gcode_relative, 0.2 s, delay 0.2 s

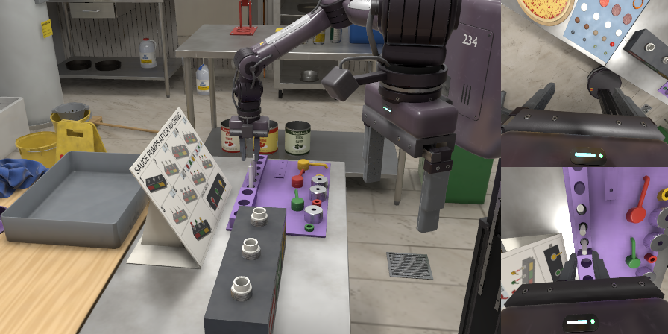R 358 -580 927, 0 0 -100, -90 44 0, 28. L 456 342 1297, 0 0 -100, 0 -100 0, 110. Base. Camera 774 817 1601, -26 -86 -44, -96 29 -2

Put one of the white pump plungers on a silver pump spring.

T1 G91 G1 X-0.2 Y0.8 Z-12.3
